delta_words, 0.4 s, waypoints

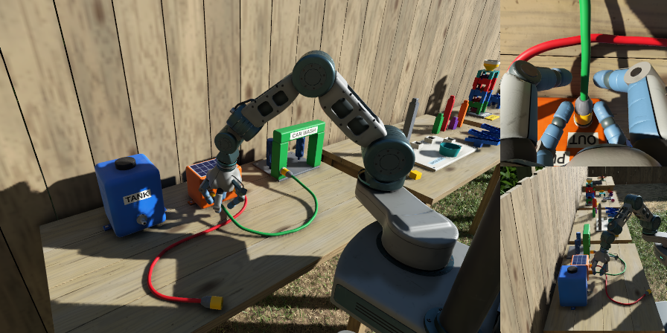R -94 574 860, -16 97 21, -98 -18 12, 48, tips 0 -34 156, 30 0 156, 0 33 157, -33 0 157. Base. Camera 630, 0 45 89, 100 -1 0

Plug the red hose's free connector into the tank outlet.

R right 1 up 2 open 17t500492501i513500502m500510500r490500501
